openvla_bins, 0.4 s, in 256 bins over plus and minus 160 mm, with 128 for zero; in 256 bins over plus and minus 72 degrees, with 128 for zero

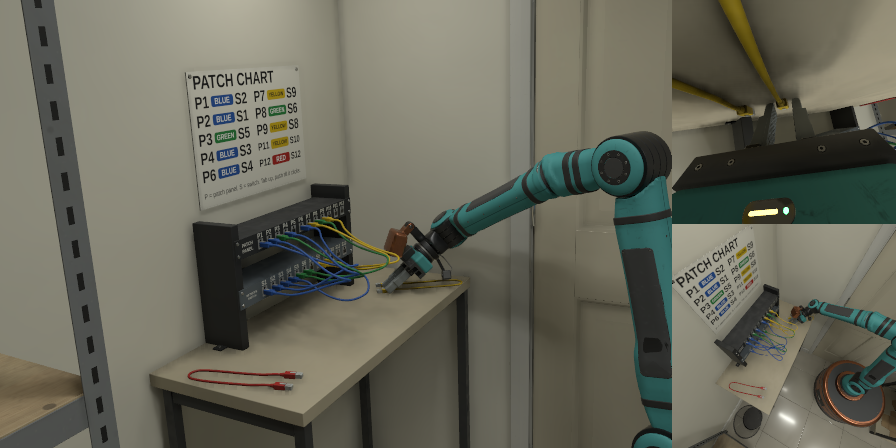R 140 165 1803, -73 68 1, 18 21 -96, 23. Camera 599, -6 -97 -23

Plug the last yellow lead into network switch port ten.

128 128 128 128 128 128 0
